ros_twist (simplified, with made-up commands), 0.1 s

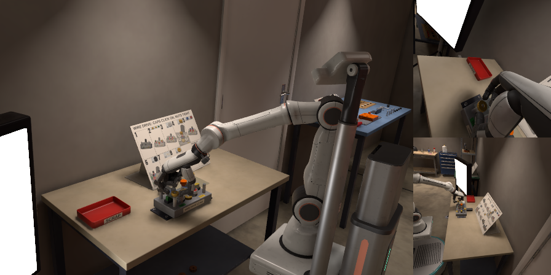R 503 240 88, 1 1 -100, 88 48 1, 21, tips 24 37 155, 24 97 156, 8 62 105, -14 57 93, -30 55 84. Base. Camera -326 1218 794, 55 -77 -34, -80 -60 6

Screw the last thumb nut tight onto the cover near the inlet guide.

twist: {linear: {x: 0.000, y: 0.000, z: 0.000}, angular: {x: 0.00, y: 0.00, z: 0.00}}
gripper: {position: 0.019}
thumb: {thumb_x: 0.001, thumb_y: 0.026, thumb_z: 0.004}
index: {index_x: 0.004, index_y: -0.031, index_z: -0.001}
middle: {middle_x: 0.000, middle_y: 0.000, middle_z: 0.000}
ring: {ring_x: 0.000, ring_y: 0.000, ring_z: 0.000}
little: {little_x: 0.000, little_y: 0.000, little_z: 0.000}
cmd_vel: {linear: {x: 0.000, y: 0.000}, angular: {z: 0.00}}
